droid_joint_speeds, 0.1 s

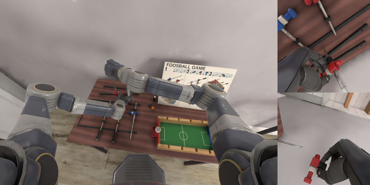R joints 12 68 -80 99 12 -50 -12, 555 125 333, 91 3 -41, 1 100 9, 6, tips 15 31 124, 16 60 125, 6 44 67, -9 40 60, -20 38 55. L joints 28 70 -129 92 4 -64 -69, 561 134 92, 100 1 -3, 3 -7 100, 8, tips 15 -35 123, 24 -59 125, 6 -57 124, -10 -41 59, -20 -38 54. Torso joints 647. Base. Head 0 53. Camera 109 1 700, 60 0 -80, 0 -100 0

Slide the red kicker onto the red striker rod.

[-0.16, 0.17, -0.11, -0.31, 0.33, 0.38, -0.33, 1.00, 0.000, 0.000, 0.000, 0.000, 0.000, 0.000, 0.000, 0.000, 0.000, 0.000, 0.000, 0.000, 0.000, 0.000, 0.000, 0.00, 0.00, 0.00, 0.00, 0.00, 0.00, 0.00, 1.00, 0.000, 0.000, 0.000, 0.000, 0.000, 0.000, 0.000, 0.000, 0.000, 0.000, 0.000, 0.000, 0.000, 0.000, 0.000, 0.000, 0.000, 0.000, 0.00, 0.00, 0.00]
